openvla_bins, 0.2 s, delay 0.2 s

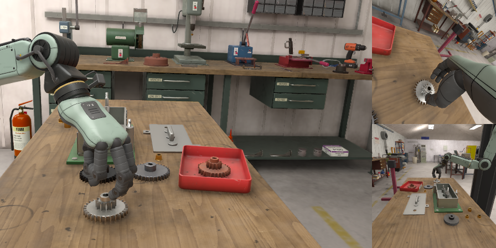R -151 112 710, -6 96 26, 79 21 -58, 48, tips 20 23 148, 30 89 150, 8 90 150, -13 48 79. Base. Camera 364, 6 -96 -26

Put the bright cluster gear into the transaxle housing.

128 138 131 128 128 128 105 128 128 128 128 128 128 128 128 128 128 128 128 128 128 128
